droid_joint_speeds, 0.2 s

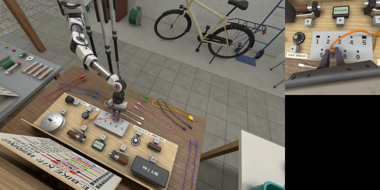R joints -23 95 -118 45 -102 62 -103, 871 469 867, 57 0 -82, 0 -100 0, 19. Torso joints 640. Base. Camera 1192 625 1658, -56 -2 -83, -16 98 9

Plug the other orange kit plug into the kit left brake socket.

[0.03, 0.03, 0.00, 0.08, -0.01, 0.01, 0.04, 0.76, 0.001, 0.000, 0.000, 0.00]
